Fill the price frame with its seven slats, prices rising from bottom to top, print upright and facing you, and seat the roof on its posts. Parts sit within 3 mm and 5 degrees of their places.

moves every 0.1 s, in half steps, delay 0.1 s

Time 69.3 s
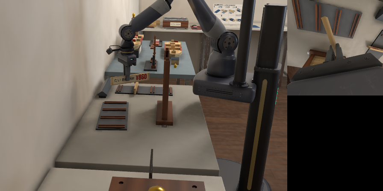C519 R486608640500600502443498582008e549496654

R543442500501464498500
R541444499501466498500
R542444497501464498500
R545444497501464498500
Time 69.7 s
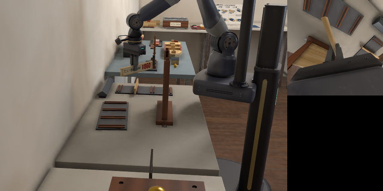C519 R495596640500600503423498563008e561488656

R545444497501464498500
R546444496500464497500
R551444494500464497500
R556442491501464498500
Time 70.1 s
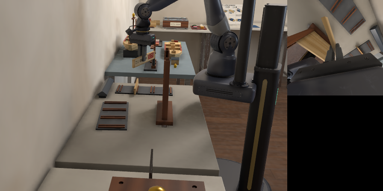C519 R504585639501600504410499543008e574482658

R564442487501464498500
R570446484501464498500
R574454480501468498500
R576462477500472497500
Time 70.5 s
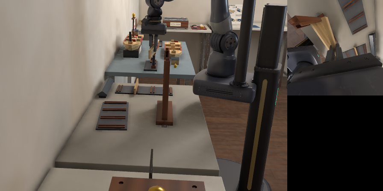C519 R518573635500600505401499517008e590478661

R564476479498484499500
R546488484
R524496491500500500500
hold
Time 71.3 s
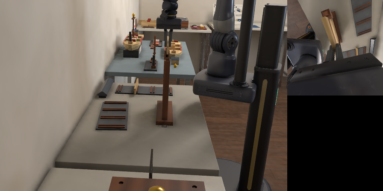C519 R530569631500600505400500507008e598477664

R500526503
R502520501
R502516501
R500510500
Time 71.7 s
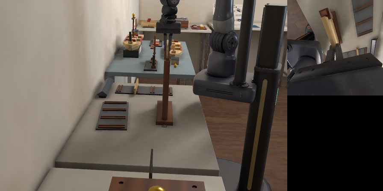C519 R530575631500600505400500507008e595477663

R500508500
R501510498
R500520500498500499500
R500534503497500500500
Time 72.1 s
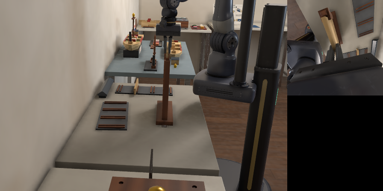C519 R530578630500600504400500506008e594477662

R500554503494500500500
R500568503493500502500
R500564503
R502552501
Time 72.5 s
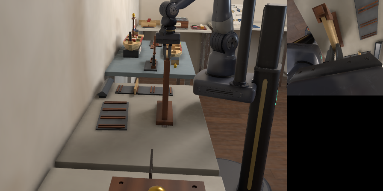C519 R530591631500600501400500506008e587478659

R502534501
R502522501
hold
hold
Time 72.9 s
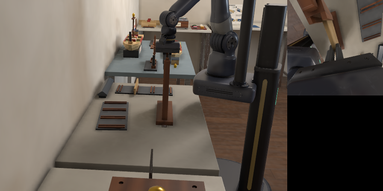C519 R530597630500600501400500506008e584479657

hold
R500500503500500500512
hold
hold
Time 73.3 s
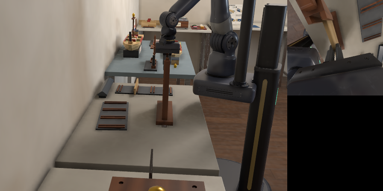C519 R530597631500600501400500506012e584479657

hold
R502494501500500500514
R502470501
R499446504
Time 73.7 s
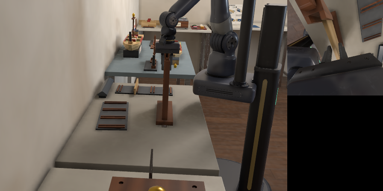C519 R530596631500600501400500506033e585479658

R487438523
R472446544
R458468567
R449492583
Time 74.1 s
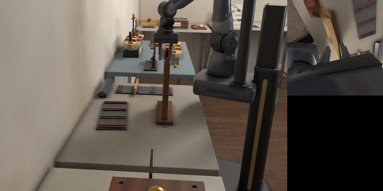C519 R526584637500600500400500506034e590478662

R446510588
R448520590
R453532589
R459542586
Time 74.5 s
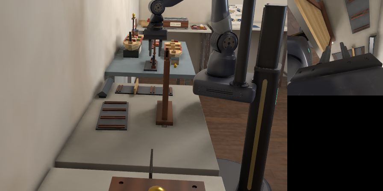C519 R514586656500600500400500506034e581480665

R466550584
R469556584
R473560583
R476562582
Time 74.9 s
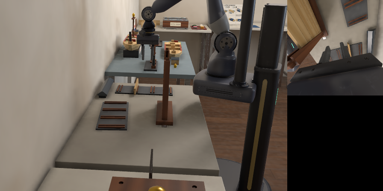C519 R507597674500600500400500506034e568484671

R478562582
R478562582
R478560582
R478558582
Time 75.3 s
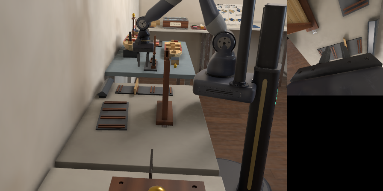C519 R501611692500600500400500506034e555492680

R477558584
R477556581
R478552574
R480548568
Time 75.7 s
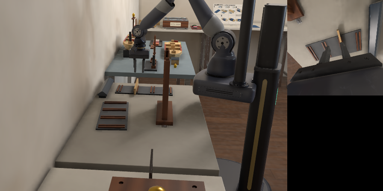C519 R496624710500600500400500506034e545502692

R486540552
R492528533
R497514516
hold
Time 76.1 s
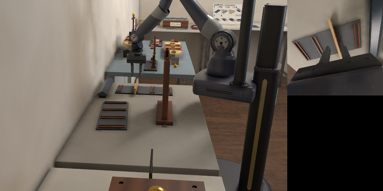C519 R493632720500600500400500506034e541509697

hold
hold
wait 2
R503498497
hold
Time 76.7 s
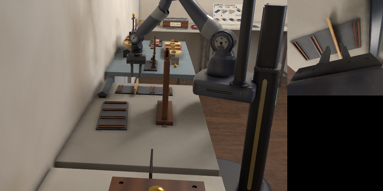C519 R493632720500600500400500506034e541508697

hold
hold
R502526501
R500554500
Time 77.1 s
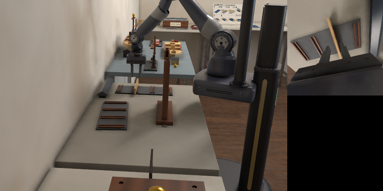C519 R493636720500600500400500506034e540510697

R501570498
R503568500500500500466
R503548500
R502526501
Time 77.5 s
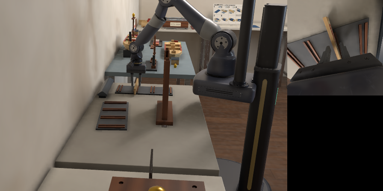C519 R493648720501600500400501506024e534519700

R503510500
R503502500
hold
hold
hold
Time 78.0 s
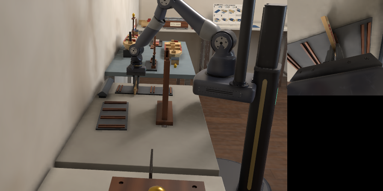C519 R493649720500600500400500506008e534520701

hold
R499470492
R494442479500504500500
R486424456500522500500
R480422437500544500500
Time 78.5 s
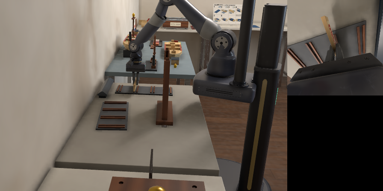C519 R491639715500600500401500514008e537513695

R481424430499556502500
R483426432497564500500
R486430437497566500500
R491434441497564500500
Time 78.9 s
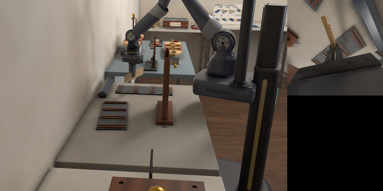C519 R487623700500600500417500557008e542503685

R496438444497564500500
R499440446498566499500
R500442449498566499500
R502442449498566499500
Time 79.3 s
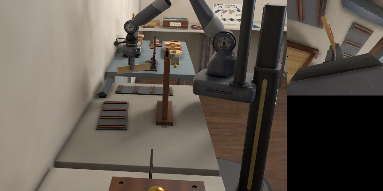C519 R486608687500600499460500592008e548496677

R508442451497566500500
R511444454497566500500
R516444455498564499500
R518446452498564499500
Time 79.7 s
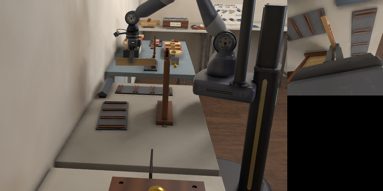C519 R488598677499600499503501600008e556490672

R522448453498566499500
R528448456498566499500
R533450457497564497500
R537452455496566499500
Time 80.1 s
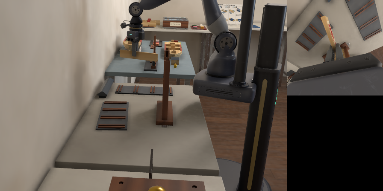C519 R494587667499600498550502587008e566485668

R544454456497566497500
R551454454498566499500
R557458454498566499500
R562460453497564497500
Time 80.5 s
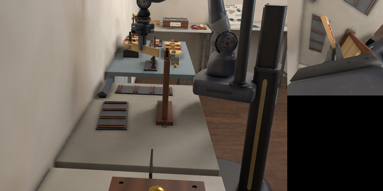C519 R506576656499600498588502547008e579480665

R571464453495566496500
R579468452497564497500
R583474454498558496500
R581480457498550496500
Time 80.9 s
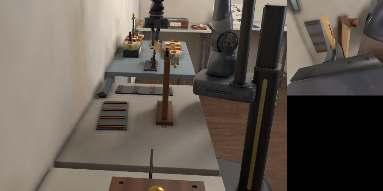C519 R521570646499600497600501507008e596477665

R564488466498530496500
R547496477
R523500489498502499500
hold
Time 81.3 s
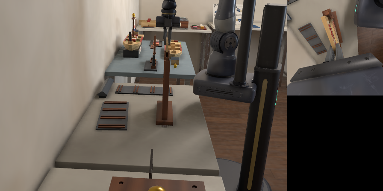C519 R531569641500600496600500494008e604476667

hold
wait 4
R500500503
hold
hold
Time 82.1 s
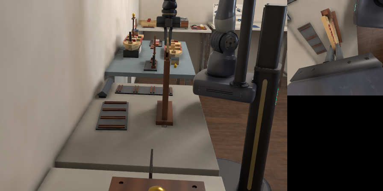C519 R531569641500600496600500494008e604476667

hold
R500512500
R500524500
R502526501
R502522504
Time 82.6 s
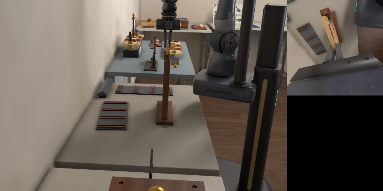C519 R531573641500600496600500494008e602477667

R500516503
R500512503
R502508504
R502510504
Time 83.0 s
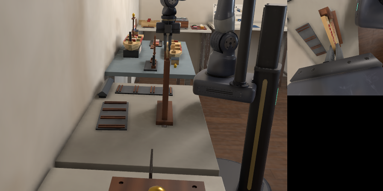C519 R531577641500600496600500494008e600477666

R502518501502500501500
R502526501503500500500
R500534500506500500500
R500540500506500500500
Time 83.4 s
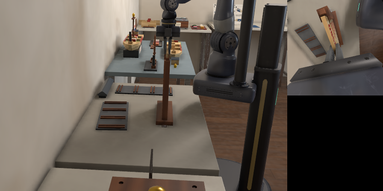C519 R531582641500600499600500494008e597477665

R500534500504500501500
R502520501
R502508501
hold
